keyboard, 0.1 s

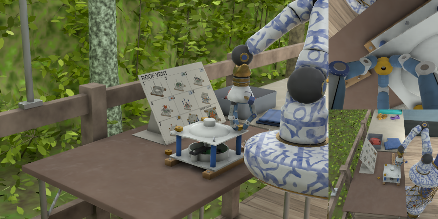R 268 528 1641, 0 100 0, -96 0 26, 22, tips 0 -19 146, 17 9 146, -17 10 147. Base. Camera 665, 0 27 96, 100 0 0

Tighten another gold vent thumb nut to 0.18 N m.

> e11 x15
